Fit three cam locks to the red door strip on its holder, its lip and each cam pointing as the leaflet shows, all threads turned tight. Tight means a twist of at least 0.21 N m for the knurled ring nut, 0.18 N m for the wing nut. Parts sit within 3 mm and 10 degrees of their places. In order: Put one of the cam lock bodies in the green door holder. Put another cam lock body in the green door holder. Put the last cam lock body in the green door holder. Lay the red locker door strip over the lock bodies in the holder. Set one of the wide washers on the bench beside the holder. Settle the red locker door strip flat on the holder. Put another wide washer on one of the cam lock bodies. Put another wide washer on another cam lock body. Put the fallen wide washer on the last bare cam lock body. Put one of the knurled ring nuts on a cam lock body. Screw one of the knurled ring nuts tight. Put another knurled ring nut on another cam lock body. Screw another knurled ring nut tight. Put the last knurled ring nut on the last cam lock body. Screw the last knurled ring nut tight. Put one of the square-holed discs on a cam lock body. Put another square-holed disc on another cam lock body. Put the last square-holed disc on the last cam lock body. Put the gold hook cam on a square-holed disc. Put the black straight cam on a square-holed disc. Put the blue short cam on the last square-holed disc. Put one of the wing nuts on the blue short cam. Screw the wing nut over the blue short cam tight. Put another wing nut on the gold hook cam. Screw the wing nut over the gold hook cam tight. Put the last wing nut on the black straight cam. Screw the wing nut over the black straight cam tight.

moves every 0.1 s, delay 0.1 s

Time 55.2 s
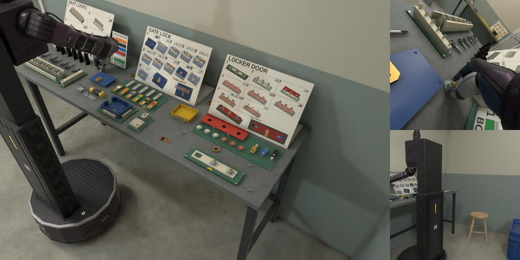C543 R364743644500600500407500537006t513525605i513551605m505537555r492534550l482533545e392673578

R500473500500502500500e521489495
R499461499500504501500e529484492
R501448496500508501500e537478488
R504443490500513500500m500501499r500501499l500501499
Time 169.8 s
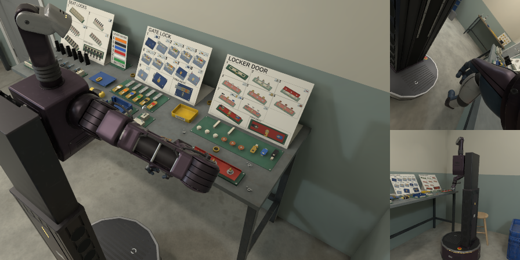C543 R463742442500600500407500537021t513516591i513563592m505537562r492534556l482533550e501665382

R499524501e500524499
R499524501e500524500
R499523501e500523500
R499523500e500523499
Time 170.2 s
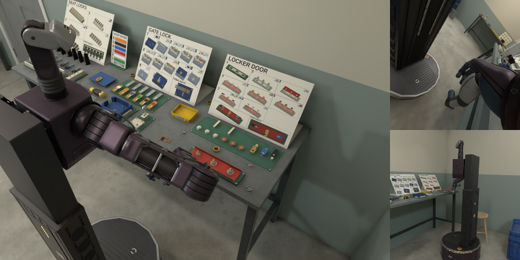C543 R463752442500600500407500537021t513516591i513563592m505537562r492534556l482533550e501674382

R499524500e500524499
R499525500e500524499
R500523501e500523499
R500523501e500523500
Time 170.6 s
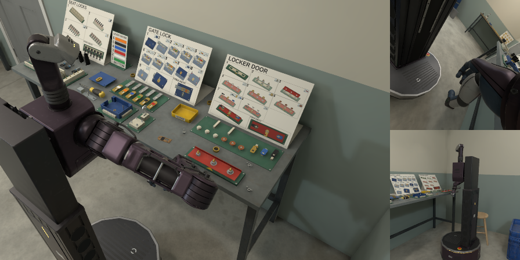C543 R463762442500600500407500537021t513516591i513563592m505537562r492534556l482533550e501684382

R499522500e500522499
R499523500e500523500
R499523500e500523499
R499524501e500524500
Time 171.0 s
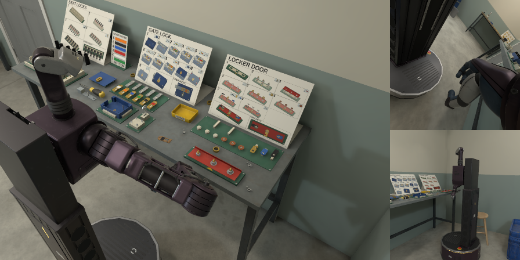C543 R463771442500600500407500537021t513516591i513563592m505537562r492534556l482533550e501693382

R499523501e500523500
R499522501e500522499
R500523500e500523499
R500524500e500524500
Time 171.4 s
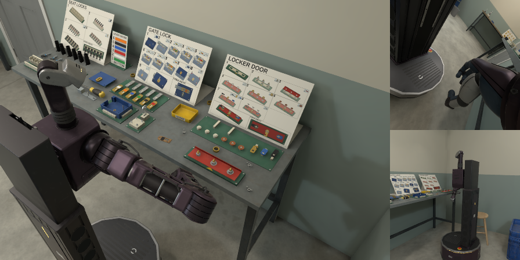C543 R463780442500600500407500537021t513516591i513563592m505537562r492534556l482533550e501703382

R500525500e500524500
R499523501e500523500
R499523501e500523500
R499523501e500523500
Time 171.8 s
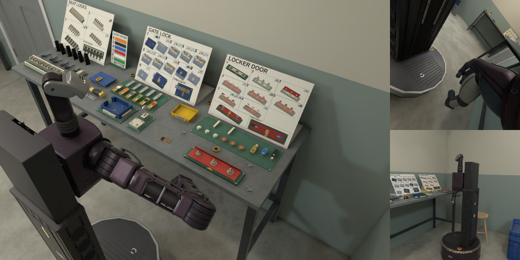C543 R463790442500600500407500537021t513516591i513563592m505537562r492534556l482533550e501712382

R499521500e500522499
R499523500e500523499
R500524500e500524499
R500525501e500525500
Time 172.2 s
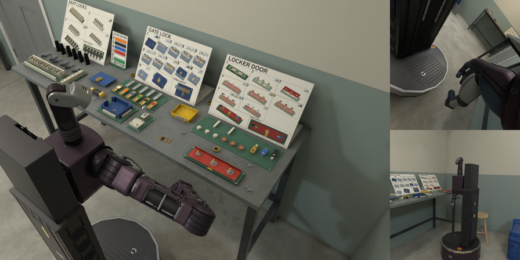C543 R463799442500600500407500537021t513516591i513563592m505537562r492534556l482533550e501722382

R499524500e500524500
R499524500e500524500
R499524500e500524499
R500524501e500525500
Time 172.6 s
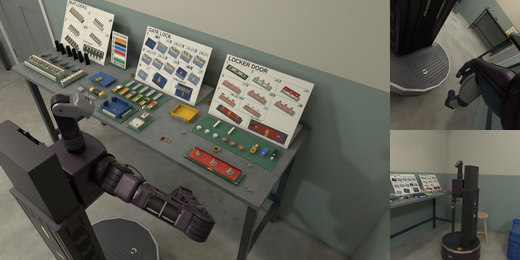C543 R463809442500600500407500537021t513516591i513563592m505537562r492534556l482533550e501731382

R500524501e500524500
R500523500e500523500
R499520500e500521498
R499516500e500519498
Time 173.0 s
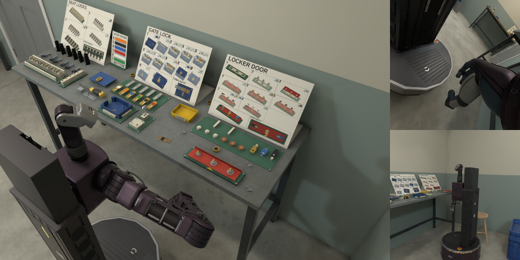C543 R463819442500600500407500537021t513516591i513563592m505537562r492534556l482533550e501741382

R499512501e500515499
R500509501e500510500
R500505501
hold
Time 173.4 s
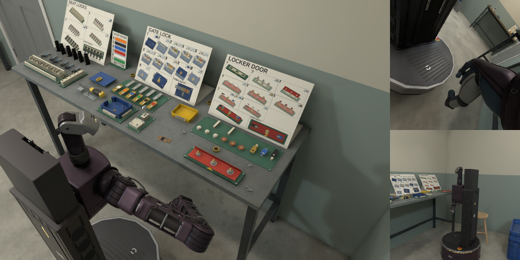C543 R463823442500600500407500537021t513516591i513563592m505537562r492534556l482533550e501745382

R499501500
hold
hold
R495504500
R490509499
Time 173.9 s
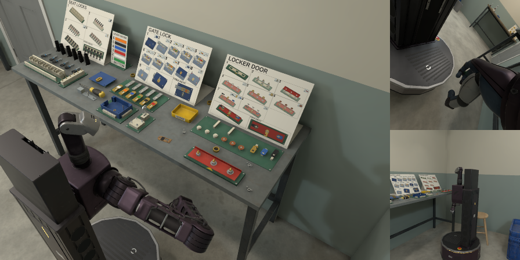C543 R463823442500600500407500537021t513516591i513563592m505537562r492534556l482533550e501745382

R481518498
R472527497
R463536497
R456542496
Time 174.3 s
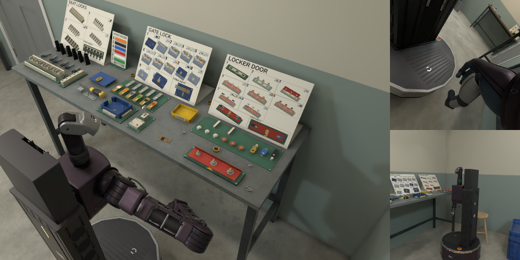C543 R455832441500600500407500537021t513516591i513563592m505537562r492534556l482533550e499754385

R453545495
R454547495
R457550495
R461551496
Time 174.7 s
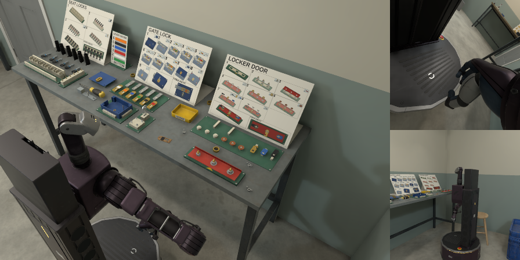C543 R436850439500600500407500537021t513516591i513563592m505537562r492534556l482533550e491772390

R466550497
R472547497
R478540497
R483531498
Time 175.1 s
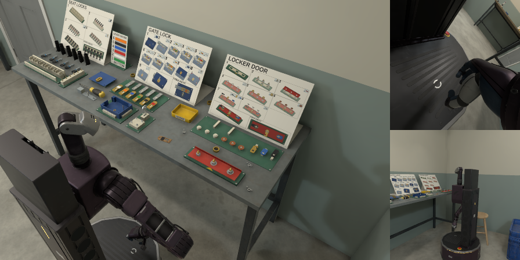C543 R424870438500600500407500537021t513516591i513563592m505537562r492534556l482533550e480785395

R489521499
R494513500
R497506500
hold
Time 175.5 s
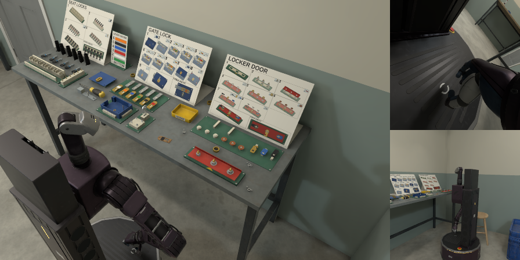C543 R419878438500600500407500537021t513516591i513563592m505537562r492534556l482533550e476789397

hold
R500500500
hold
hold
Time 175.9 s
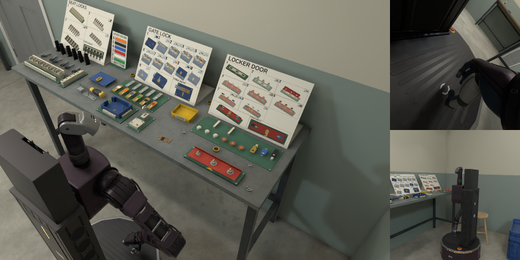C543 R419878438500600500407500537021t513516591i513563592m505537562r492534556l482533550e476789397

hold
hold
R500501500
hold
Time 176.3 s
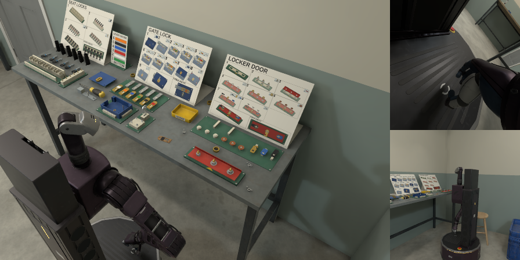C543 R419878437500600500407500537021t513516591i513563592m505537562r492534556l482533550e476789397

R500500500
hold
hold
hold
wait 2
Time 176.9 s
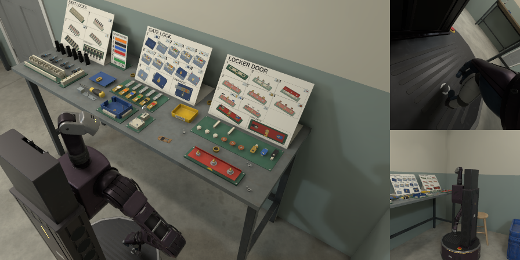C543 R419878437500600500407500537021t513516591i513563592m505537562r492534556l482533550e476789397

hold
R500502500
R500503500
R500506500
R500509500
R500512500
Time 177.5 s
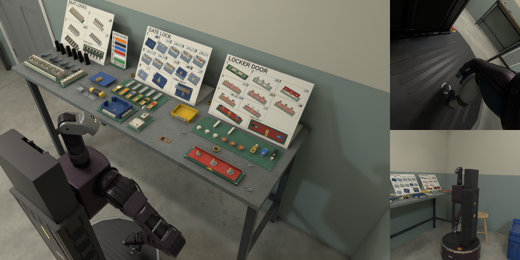C543 R420880437500600500407500537021t513516591i513563592m505537562r492534556l482533550e475790399

R500513501
R500512500
R500509501
R501506500
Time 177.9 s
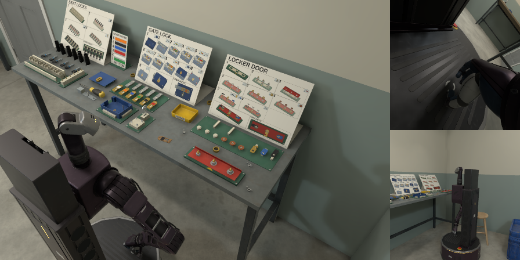C543 R419885437500600500407500537021t513516591i513563592m505537562r492534556l482533550e474791403

R500503500500499500500
hold
hold
hold
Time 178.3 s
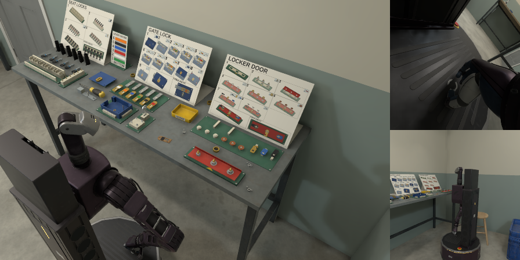C543 R420886437500600500407500536021t513516591i513563592m505537562r492534556l482533550e474791404

hold
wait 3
R500501500
hold
hold
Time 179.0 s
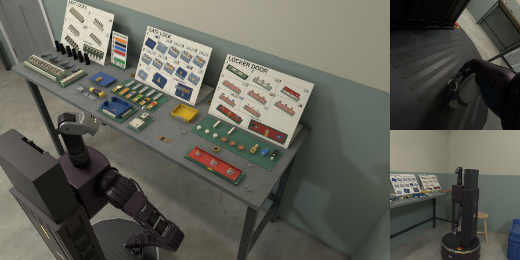C543 R420887437500600500407500537021t513516591i513563592m505537562r492534556l482533550e474791404

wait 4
R499500501
R499501501
R499501501499501499500
hold
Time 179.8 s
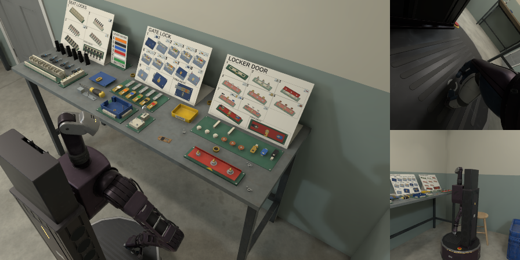C543 R420887437500600500407500537021t513516591i513563592m505537562r492534556l482533550e474792404

hold
hold
hold
hold
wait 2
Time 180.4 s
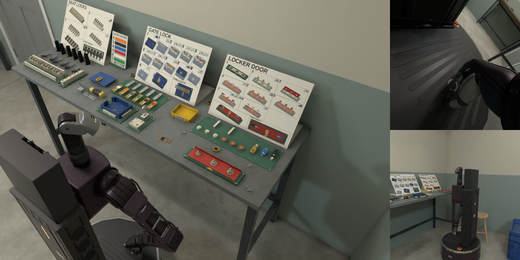C543 R420887437501600499407501537021t513516591i513563592m505537562r492534556l482533550e473792404

hold
Re505499509
Re508497517
R500500501
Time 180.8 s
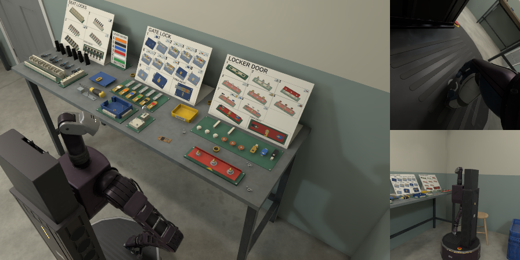C543 R420887437501600499407501537021t513516591i513563592m505537562r492534556l482533550e475791407

hold
hold
R499494500t500499500
R499487500
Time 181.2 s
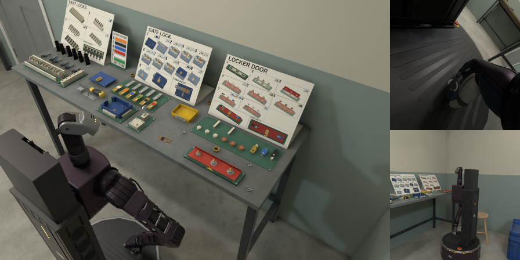C543 R420887437501600499407501537021t513516591i513563592m505537562r492534556l482533550e476791407

R501474500
R503462501500502501500
R512451502500504500500
R521445503500507500500
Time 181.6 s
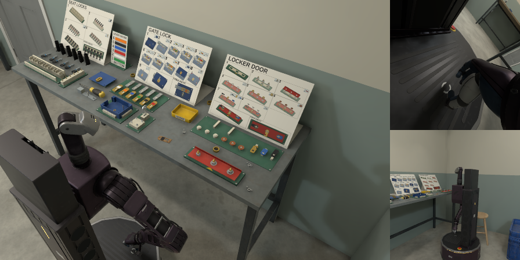C543 R420875438500600499408500539022t513516591i513563592m505537562r492534556l482533550e481785397

R531444504500508500500
R537446505500509500500
R541447506500510500500
R542449506500510501500
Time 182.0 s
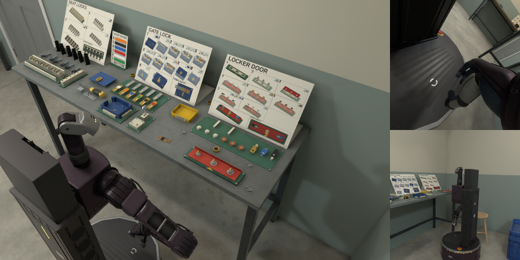C543 R433853439501600500413501549022t513515591i513563592m505537562r492534556l482533550e492770388

R542449506500510501500
R542449506500510501500
R539453505500509500500
R536457505500507500500
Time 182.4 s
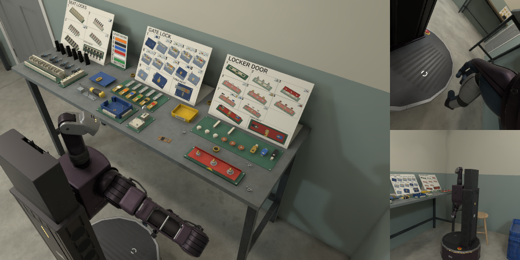C543 R450833441500600500420500560022t513515591i513563592m505537562r492534556l482533550e499750381

R529464504500505500500
R523472504500504501500
R516481503500503500500
R510488502500502500500
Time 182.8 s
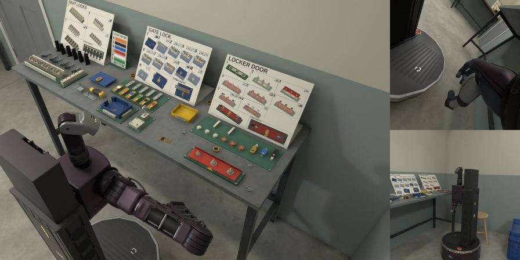C543 R461819442500600500424500566022t513515591i513563592m505537562r492534556l482533550e500739376

R504494501
hold
hold
hold
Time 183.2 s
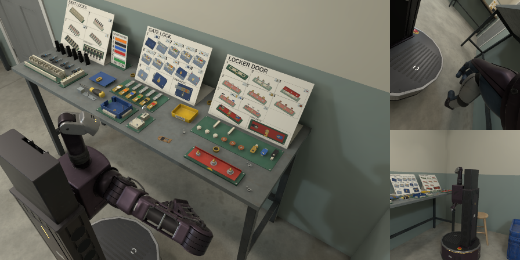C543 R463817442500600500425500566022t513515591i513563592m505537562r492534556l482533550e499738376

R499499501
R499496501
R500492501e500492500
R500488500e500486500
R499484500e500482501
